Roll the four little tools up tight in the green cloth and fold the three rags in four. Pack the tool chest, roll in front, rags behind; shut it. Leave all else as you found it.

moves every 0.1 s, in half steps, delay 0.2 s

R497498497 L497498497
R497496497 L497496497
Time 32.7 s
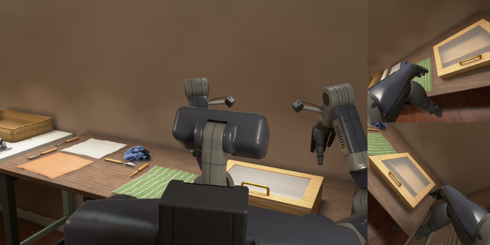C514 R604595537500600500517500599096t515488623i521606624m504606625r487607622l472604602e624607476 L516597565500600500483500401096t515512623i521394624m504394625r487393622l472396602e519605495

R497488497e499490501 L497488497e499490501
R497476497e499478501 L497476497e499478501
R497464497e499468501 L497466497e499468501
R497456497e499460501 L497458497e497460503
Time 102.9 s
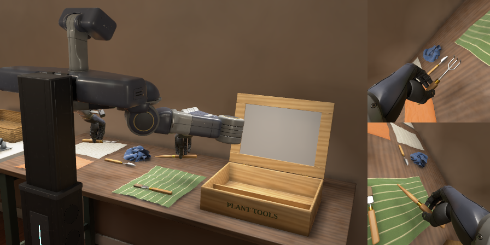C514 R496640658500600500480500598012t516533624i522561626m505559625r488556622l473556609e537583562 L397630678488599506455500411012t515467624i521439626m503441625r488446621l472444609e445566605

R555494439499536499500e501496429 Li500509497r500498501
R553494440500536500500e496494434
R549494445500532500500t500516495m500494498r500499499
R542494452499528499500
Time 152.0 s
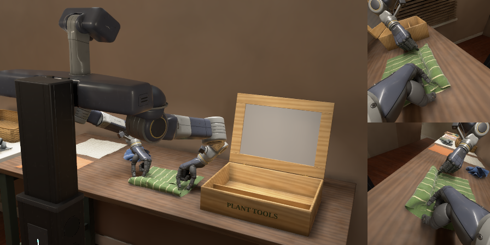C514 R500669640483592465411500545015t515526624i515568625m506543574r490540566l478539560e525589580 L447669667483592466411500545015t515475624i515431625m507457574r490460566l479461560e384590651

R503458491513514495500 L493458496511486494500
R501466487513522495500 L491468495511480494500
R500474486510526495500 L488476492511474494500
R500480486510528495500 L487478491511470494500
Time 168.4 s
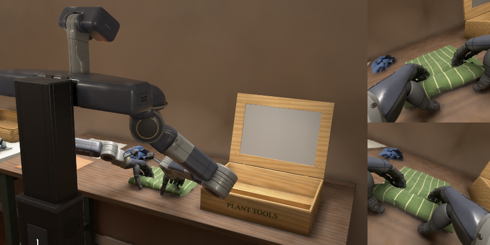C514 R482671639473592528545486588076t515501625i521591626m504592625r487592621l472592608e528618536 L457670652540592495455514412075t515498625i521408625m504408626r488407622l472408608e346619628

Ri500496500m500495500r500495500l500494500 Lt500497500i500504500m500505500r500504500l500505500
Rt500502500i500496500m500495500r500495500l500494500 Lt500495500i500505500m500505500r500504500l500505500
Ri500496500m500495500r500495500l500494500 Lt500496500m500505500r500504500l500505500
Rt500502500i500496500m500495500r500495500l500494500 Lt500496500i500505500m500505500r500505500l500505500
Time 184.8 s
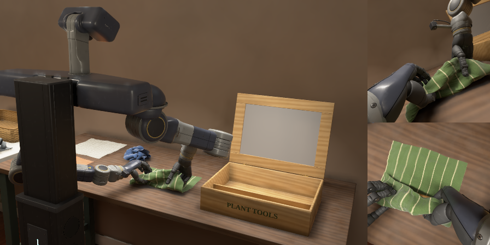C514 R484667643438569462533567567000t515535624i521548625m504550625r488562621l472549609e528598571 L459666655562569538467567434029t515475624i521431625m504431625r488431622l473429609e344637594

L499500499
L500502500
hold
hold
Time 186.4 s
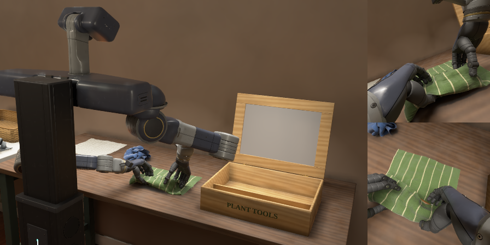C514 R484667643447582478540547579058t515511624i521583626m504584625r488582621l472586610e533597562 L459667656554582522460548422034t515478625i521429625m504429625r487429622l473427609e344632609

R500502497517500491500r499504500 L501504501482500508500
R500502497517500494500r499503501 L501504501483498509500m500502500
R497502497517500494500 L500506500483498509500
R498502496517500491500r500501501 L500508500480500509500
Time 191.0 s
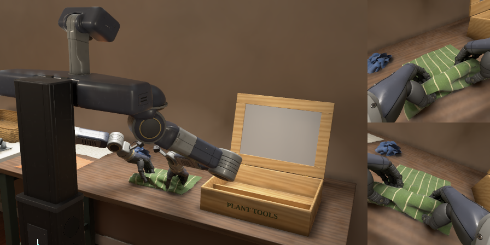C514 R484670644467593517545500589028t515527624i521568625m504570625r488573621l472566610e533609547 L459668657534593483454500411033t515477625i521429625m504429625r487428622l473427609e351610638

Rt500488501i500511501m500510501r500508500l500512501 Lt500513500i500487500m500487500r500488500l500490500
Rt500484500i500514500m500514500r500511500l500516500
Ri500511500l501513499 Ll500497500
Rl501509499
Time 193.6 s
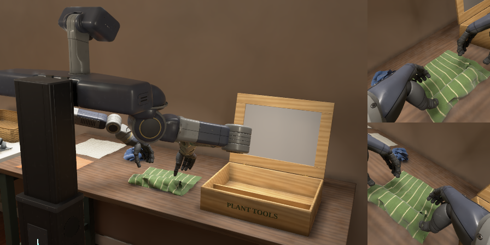C514 R494652645473596508523498597061t515509624i521584626m504584625r488585621l472587609e541587549 L454652666523596482434502425060t515491625i521416625m503415625r487415622l473413610e348589646

R543482507498472487500 L480482533507528507500
R540482507498472487500e500478506 L480482533509528508500e500478503
R534482505498474490500e499494501 L483482530507526507500e504488504
R528484502500478492500e500506500 L485484525506522505500
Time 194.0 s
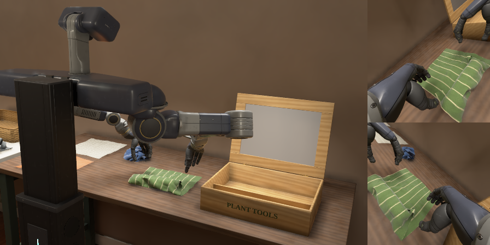C514 R504648647480598502502499600061t515509624i521584626m504584625r488585621l472587609e543575550 L450648674514598485420502440060t515491625i521416625m503415625r487415622l473413610e348579648

R521490501500482494500e500514497 L488488519504516504500
R516492501500488494500e499512501 L492494512504512504500
R508496500500494497500e499504504 L496496504
hold
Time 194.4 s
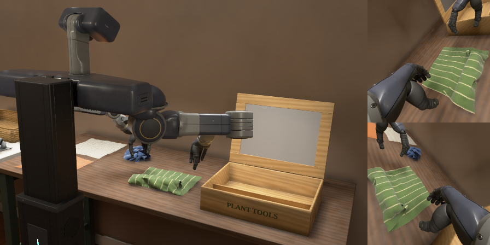C514 R510646648485599498487500599061t515509624i521584626m504584625r488585621l472587609e543575550 L447646680508599487412501452060t515491625i521416625m503415625r487415622l473413610e348578648

hold
R497498497
hold
Rt500498500i499503500m500495498r500499500
Rt500491501i497510501m500481490r500485496l501493501
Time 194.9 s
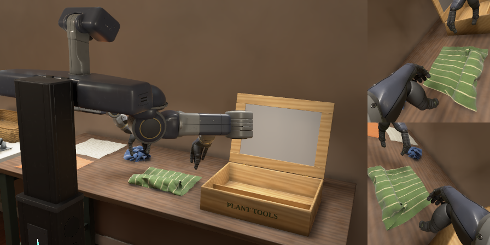C514 R511645648486599498486500599061t515509624i521584626m504584625r488585621l472587609e543575550 L447646680507599488412500453060t515491625i521416625m503415625r487415622l473413610e348578648

Rt500484500i496514500m502463469r501462478l504469495
Rt501482499i496517498m502467460r502460459l507453473
Ri497511497m502481463r502474456l505462454
Rt500494498m501495479r501491471l502485459
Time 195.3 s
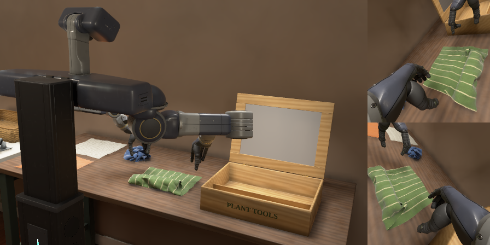C514 R511645648486599498486500599064t515500625i518594626m504562613r488566615l474575610e543575550 L447646680507599488412500453060t515491625i521416625m503415625r487415622l473413610e348578648

Rr501498489l500499480
Rm500500497l500502494
Rr500501495l500500497
Rm500500499
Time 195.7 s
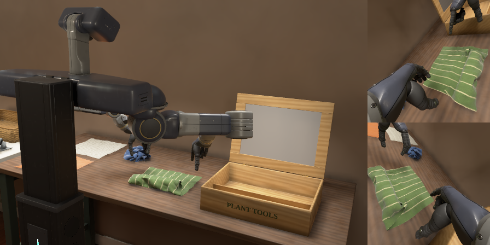C514 R511645648486599498486500599072t515488623i515605623m506543575r490539571l479539563e543575550 L447646680507599488412500453060t515491625i521416625m503415625r487415622l473413610e348578648

Rt500511502i500488502 Lt500502500i500498500m501498500r500498500l500498500
R496502504501502501500t501518502i500481502 L504500493499496499500
R493504510500506503500 L507502487499494499500
R491506516500510506500t500512500i500488500 L512504481497492497500m500499500
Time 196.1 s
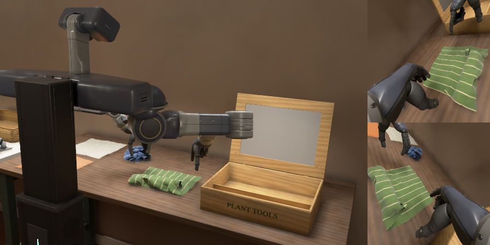C514 R511646648486599498486500599063t515493624i515598625m506544574r490540566l478539560e543575550 L447646680507599488412500453062t515492625i521415625m504414625r487414622l473412609e348578648

R488508522502512504500t500511500i500488500 L516506477496488496500
R484510523503514506500t500513500i500488500 L520506472497486494500
R482510525502516507500t500512500i500488500 L522506471497484494500
R484510526502516507500t500509500i500493500 L522506471496484496500
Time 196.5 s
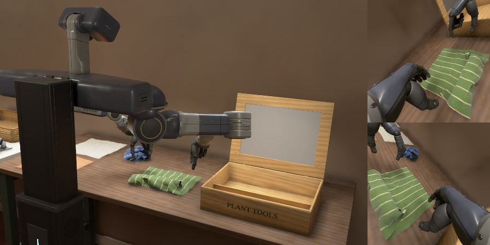C514 R509647652482598500493499600036t515511625i515580626m506543574r490540566l478539560e542576553 L450647676510598486416501446064t515493625i521414625m504413625r487413622l473411609e349577649

R484512526502514507500t500509500i500495500 L520508470496486496500e519498506
R482512525502514507500t500499500 L520508470496486496500e519500506
R484510523502514507500t500504499i500492499m500500499r500500498l501501498 L520508472496484496500
R484510526502514507500t500501500i500498500m500501500r500500499l501500499e487500529 L520506472496484496500
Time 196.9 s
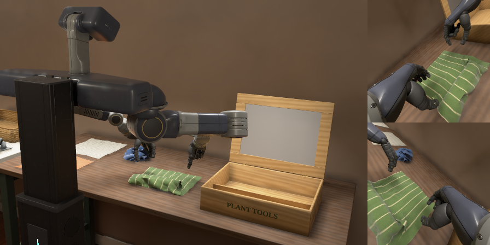C514 R505650659477597503505498600019t515523625i515571626m506543574r490540566l478539560e540577559 L455649670515598484422502437064t515493625i521414625m504413625r487413622l473411609e352576650

R484510526502516507500t500507499i500496499m500500499l500500499e485498530 L522506471497484494500
R484510526502516507500t500502500i500502500m500500501r500500501l500500501 L520508470497484494500
R484512523502516507500 L520506470496484496500
R482512525502514507500 L522506471496484496500
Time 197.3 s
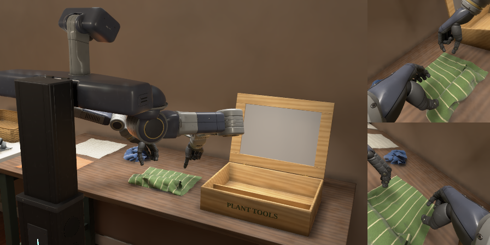C514 R502653665472596507516498599014t515526624i516566625m506544573r490540565l479539559e537577565 L460650664521596484430503428064t515493625i521414625m504413625r487413622l473411609e354580650

R484510526502514507500 L522508471496486496500
R482510525502516507500 L520508472496486496500
R482510525502516507500 L519506471494484495500
R484512523502514507500 L519508471496484496500e521532495
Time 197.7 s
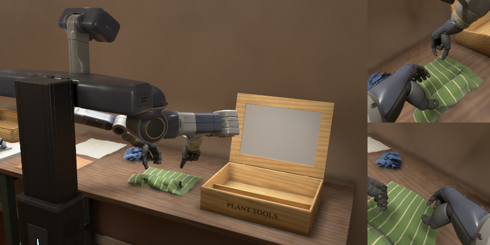C514 R499655670468594510526498597015t515526624i516568625m506544574r490540566l479539560e534580570 L464652659525595483438502421064t515493625i521414625m504413625r487413622l473411609e357588649

R484512523502514507500 L520510472496486496500e524530495
R482514522502516507500 L519512474496486496500e522532494
R485516519502514507500 L516516477496486496500e520534491
R486518517502512504500 L513520480498490496500e518528492
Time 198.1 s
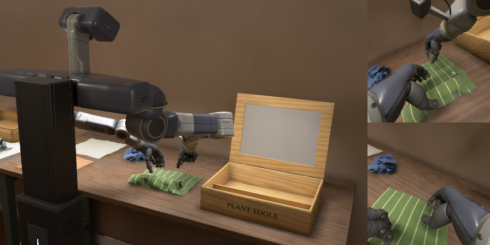C514 R495658677464592516538499593015t515526624i516568625m506544574r490540566l479539560e530583575 L469654653531593482449500414064t515493625i521414625m504413625r487413622l473411609e361595648

R486520515500508503500 L512524484e517522494
R488524510 L511526488500498500500
R489526506 L508528491
R490528505 L507532493
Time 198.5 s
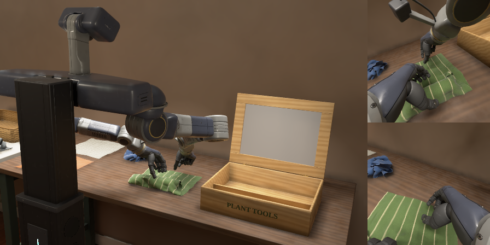C514 R492662681462591519545500589015t515526624i516568625m506544574r490540566l479539560e526587579 L472658649534593483454500411064t515493625i521414625m504413625r487413622l473411609e365602646

R489530503e481518515 L505532494
R492528500e483514512 L504530496
R492524500 L504526496
R494518500 L504518496
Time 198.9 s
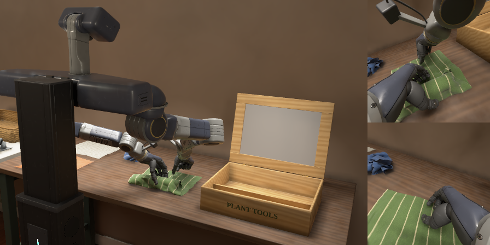C514 R490669683462591519545500589015t515526624i516568625m506544574r490540566l479539560e523591581 L474666648534593483455500411064t515493625i521414625m504413625r487413622l473411609e367606645

R496510499 L500512497
R497504497 L500506497
Rt500501500
Rt500505499i500495499m500500498r500500499l500500499
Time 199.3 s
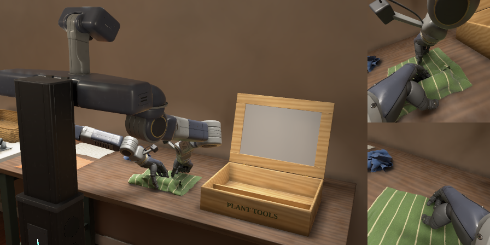C514 R489673683462591519545500589015t516526624i516568625m506544574r490540566l479539560e521593582 L475670648533593483455500411064t515493625i521414625m504413625r487413622l473411609e368609643

Rt500509498i501491498m500500497r500500497l501500497
Rm500500497
Rt499505499i500497499m500500497r500500497
Rt498492502i498507502m500500502r500500502l500500502 L499498499
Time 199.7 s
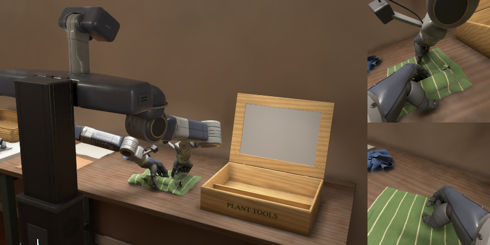C514 R489673683462591519545500589007t516531623i516562624m506544572r490540564l479539558e521593582 L475670647534593483455500411064t515493625i521414625m504413625r487413622l473411609e368609643

Rt498490502m500500502r500500502l500500502 Lt500497500i500504500m500504500r500504500l500502500
Rt498489502 Lt500489500i500511500m500512500r500511500l500510500
Rt498491502i499505501m500500502r500500501l500500501 Lt500494500i500507500m500507500r500507500l499507500
Rt498493501 Lt501496500i500502500m500501500r500505500l499505499
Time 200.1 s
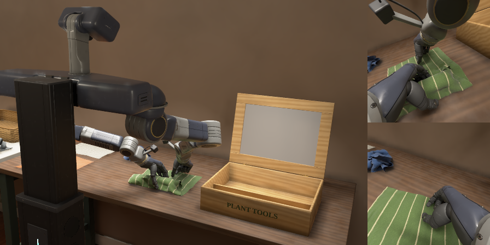C514 R489673683462591519545500589011t516528624i515565625m506543573r490540565l479539559e521593582 L475670648534593483455500411061t515492625i521416625m504415625r487415622l473413610e368609643

Rt498494501i500504501 Lt500499500i500503500m500503500r500503500
Ri500503500 Lt500497500l500502500
R500498497 Lt500496500l500502500
Lt500495499i500502500m499500500r500505499l500506500
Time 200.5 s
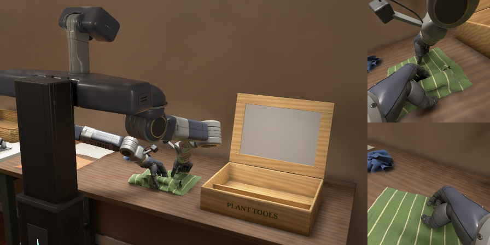C514 R489672683462591519545500589016t516525625i515568626m506543574r490540566l479539559e521593582 L475670648534593483455500411048t515485625i521423625m504422625r487423622l472421609e368609643

Rt498497500i500499500 Lt500492499i500504500m500501500r500506499l500506500
R497500497t498499500i500498500 Lt500493499i500504500m500502500l500505500
Rt498500500 Lt500494500i500504500r500504500l500503500
Rt499501500 Lt500497500i500503500m500503500r500504500l500503500
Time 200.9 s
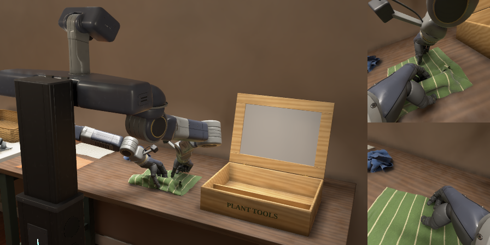C514 R489672683462591519545500589020t515522625i515569626m506543575r490540566l479539559e521593582 L475670648534593483455500411037t515478624i521427625m504425625r487428621l472427609e368609643

Rt499502500 Lr500504500l500503500
Rt499502499 Li500502500m500503500r500504500l500504500
Rt499502499 Lr500504500
Rt499503499 Lt500501500l500503500
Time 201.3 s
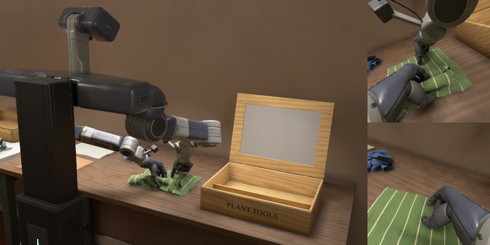C514 R489672683462591518545500589019t514523625i515568626m506543574r490540566l479539559e521593583 L475670648534593483455500411030t515475624i521431625m504428625r487432622l473430609e368609643

Lm500501500
Rt500503500 Lr500502500
hold
Rt500503500
